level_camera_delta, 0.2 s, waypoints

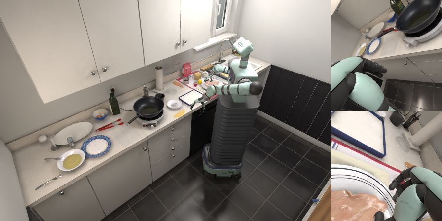R 464 1256 2095, 1 100 0, -99 1 -12, 28, tips 13 11 91, 13 68 91, 5 36 62. L 222 989 1260, 0 100 0, 100 0 -4, 81, tips 13 10 103, 18 -89 104, 3 -89 105. Base. Camera 1322, -2 62 78, 100 3 0

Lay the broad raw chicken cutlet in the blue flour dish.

R492494510500504503499t500500500i500500501m500500500 L500500500500500500500 B500500500
